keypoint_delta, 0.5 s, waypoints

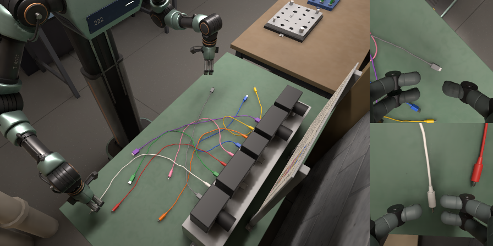R -372 912 265, 3 100 -5, 87 -5 -49, 21, tips 0 -20 130, 12 18 130, -12 19 131. L 95 783 859, 0 100 0, -2 0 100, 26, tips 0 22 130, 12 -21 130, -12 -21 130. Base. Camera 954, -1 82 57, 100 2 0

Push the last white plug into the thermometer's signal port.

R501536498500500499501500502t500500500i500500500m500500500 L500500500500500495500500504t500499500i500500500m500500500 B500500500
